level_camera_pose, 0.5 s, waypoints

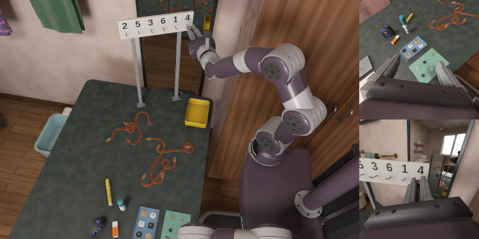R 76 665 882, -36 -4 93, 91 -24 34, 12. L 44 1049 203, -60 64 49, 78 32 54, 94. Camera 1181, 4 83 56, 100 -4 0
R519666471464496593591476534012 L511762301440564549578532554094

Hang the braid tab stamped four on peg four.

R518669475464496593591476534000
